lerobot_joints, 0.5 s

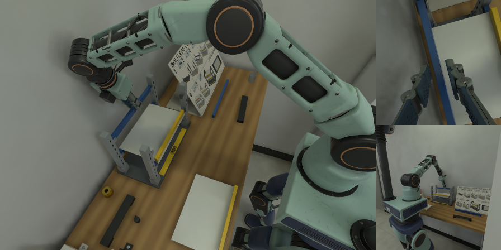R joints -6 51 14 64 -34 73 -71, 660 45 1023, 5 -37 -93, -99 -14 0, 28. Torso joints 417. Base. Camera 216 395 1564, 33 -53 -79, -87 -50 -3
{"j1.pos": -6.1, "j2.pos": 51.1, "j3.pos": 14.1, "j4.pos": 63.6, "j5.pos": -34.2, "j6.pos": 72.6, "j7.pos": -70.5, "grip.pos": 21, "t1.pos": 417.0, "forward.pos": 0.0, "left.pos": 0.0, "turn_left.pos": 0.0}

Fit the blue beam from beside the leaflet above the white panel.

{"j1.pos": -2.9, "j2.pos": 43.9, "j3.pos": 14.4, "j4.pos": 67.2, "j5.pos": -33.2, "j6.pos": 74.9, "j7.pos": -74.4, "grip.pos": 21, "t1.pos": 417.1, "forward.pos": -0.2, "left.pos": 0.1, "turn_left.pos": 0.0}
